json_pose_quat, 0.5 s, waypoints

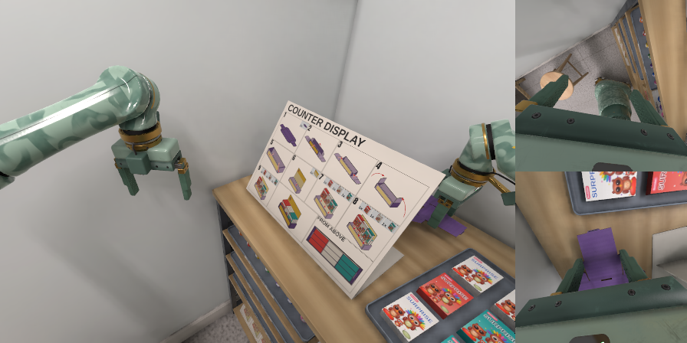R 625 -388 72, 0 0 -100, -62 78 0, 63. L 528 266 170, 0 0 -100, 0 -100 0, 110. Base. Head 7 36. Camera 163 10 513, 80 10 -60, 12 -99 0
{"right": {"position": [0.625, -0.388, 0.072], "rotation": [0.000, -0.331, 0.944, 0.001], "gripper": 0.063}, "left": {"position": [0.528, 0.266, 0.170], "rotation": [0.000, -1.000, -0.001, 0.001], "gripper": 0.110}, "base": [0.000, 0.000, 0.000], "head": [0.121, 0.637]}

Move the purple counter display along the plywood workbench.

{"right": {"position": [0.603, -0.390, 0.099], "rotation": [0.002, -0.331, 0.944, 0.003], "gripper": 0.054}}
